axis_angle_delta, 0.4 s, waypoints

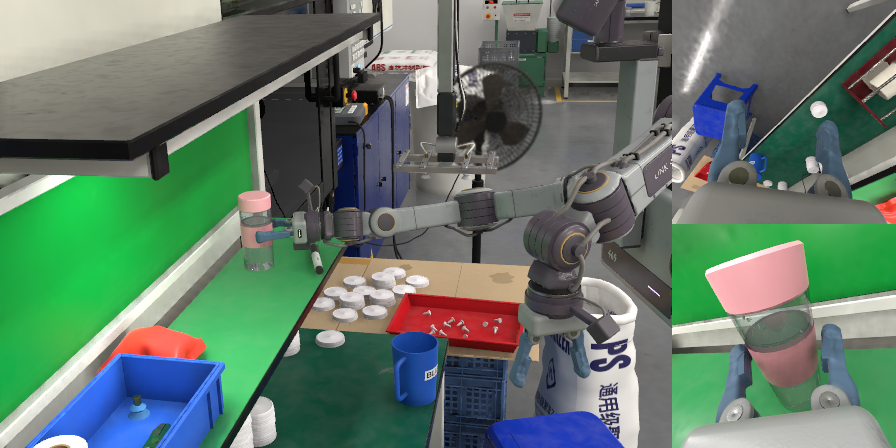R 725 -326 385, 100 -8 -1, -8 -100 0, 72. L 371 369 415, 0 1 -100, 100 10 0, 72. Base. Camera 713 1218 937, -9 -94 -33, -99 10 -4

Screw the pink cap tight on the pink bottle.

right position: -8.5 0.6 1.9; rotation: 0.02 -0.88 -0.47 0.9
left position: -0.1 0.0 0.0; rotation: 0.03 0.63 -0.78 0.6
base: 0.0 0.0 0.0
